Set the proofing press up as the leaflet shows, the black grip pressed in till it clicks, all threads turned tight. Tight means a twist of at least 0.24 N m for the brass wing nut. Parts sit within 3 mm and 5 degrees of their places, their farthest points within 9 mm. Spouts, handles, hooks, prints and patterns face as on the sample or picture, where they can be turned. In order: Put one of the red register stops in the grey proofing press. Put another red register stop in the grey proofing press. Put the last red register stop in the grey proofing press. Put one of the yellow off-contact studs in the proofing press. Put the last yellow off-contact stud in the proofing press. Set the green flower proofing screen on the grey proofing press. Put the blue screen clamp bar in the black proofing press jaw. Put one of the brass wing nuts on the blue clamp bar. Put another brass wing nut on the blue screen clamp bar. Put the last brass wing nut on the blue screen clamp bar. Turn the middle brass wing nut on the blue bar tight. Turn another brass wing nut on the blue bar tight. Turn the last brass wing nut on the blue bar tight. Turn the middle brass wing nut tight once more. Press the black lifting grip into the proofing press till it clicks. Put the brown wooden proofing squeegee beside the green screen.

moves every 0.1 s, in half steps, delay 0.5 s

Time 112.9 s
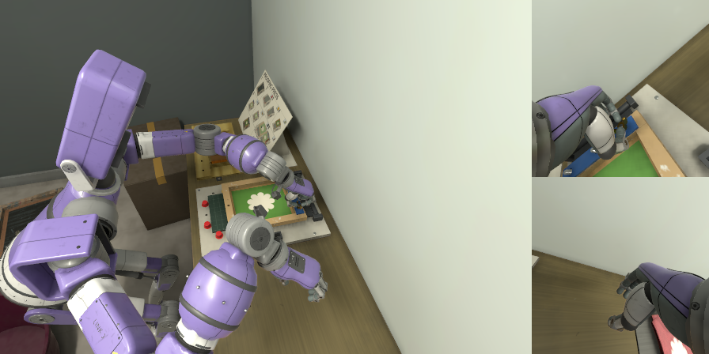C545 R519656322500600500598500480046t515517625i521577626m504577626r487577622e453640272 L529690405497600505401498486004t517468607i518442607m507456566r490458559e450651449

Lt500501500i500499500m500500501r500501501
Lt500502500i500498500m500500501
Lt500503500i500497500
Lt500504501i499497500
L500502500t500506501i499493500m500500501r500500501
Lt500504500m500501504r500501504
Lt500502499i499495500m500500505r500501505
Lm500500505r500501505
Lm500500504
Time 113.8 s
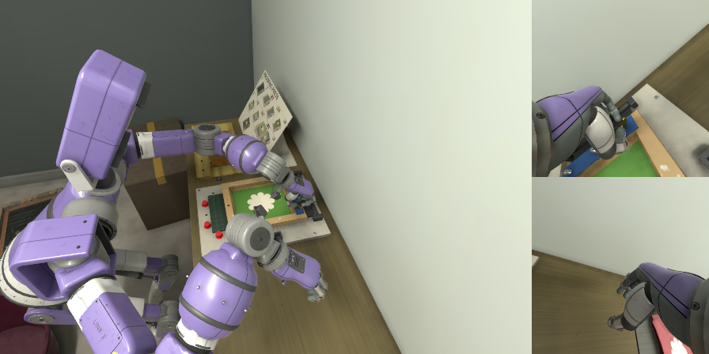C545 R519657322500600500598500480046t515517625i521577626m504577626r487577622e453640272 L529690405497600505401498486008t517471607i519439607m507456566r490459559e450651449

Lr500500502
hold
hold
L496480504i500499500
L490462513499502501500
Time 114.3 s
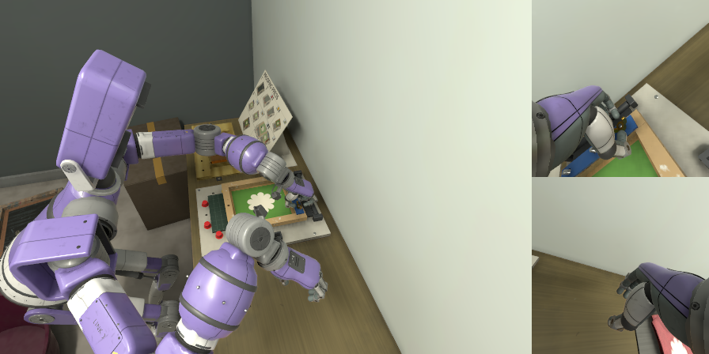C545 R519657322500600500598500480046t515517625i521577626m504577626r487577622e453640272 L529690405497600505401498486015t517474606i517433607m507456572r490460564e450651449

L470460535497512500500
L449472559500522500500e462492586
L433478578500528500500
L428480583499530501500
L428482583497530503500
L426484585497530503500
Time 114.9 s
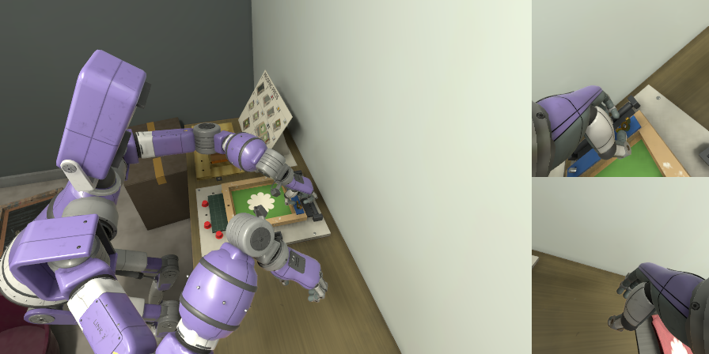C545 R519657322500600500598500480046t515517625i521577626m504577626r487577622e453640272 L528685407497600505401497488015t517474606i517432607m507457574r490460566e448650454

L426484585499530501500
L425484586499530501500e409488573
L426484585499530501500
L425482586499530501500
L425484586499532501500
